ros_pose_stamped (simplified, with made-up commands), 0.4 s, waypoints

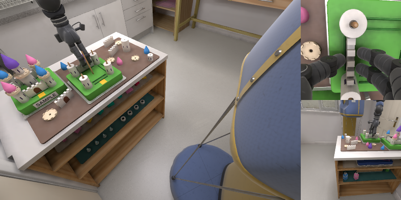R 840 -67 902, -8 2 -100, -95 31 9, 18, tips 0 -21 176, 15 19 178, -15 19 178. Camera 250 279 1305, 32 -52 -79, -89 -45 -6
pose: {position: {x: 0.8403, y: -0.0667, z: 0.9025}, orientation: {x: 0.588, y: -0.808, z: -0.034, w: 0.026}}
gripper: {position: 0.0175}
thumb: {thumb_x: 0.0000, thumb_y: -0.0207, thumb_z: 0.1762}
index: {index_x: 0.0152, index_y: 0.0194, index_z: 0.1781}
middle: {middle_x: -0.0152, middle_y: 0.0193, middle_z: 0.1779}

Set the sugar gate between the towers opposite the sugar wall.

pose: {position: {x: 0.8391, y: -0.0566, z: 0.9841}, orientation: {x: 0.598, y: -0.800, z: -0.024, w: 0.036}}
gripper: {position: 0.0190}
thumb: {thumb_x: 0.0000, thumb_y: -0.0213, thumb_z: 0.1762}
index: {index_x: 0.0152, index_y: 0.0194, index_z: 0.1780}
middle: {middle_x: -0.0152, middle_y: 0.0194, middle_z: 0.1778}
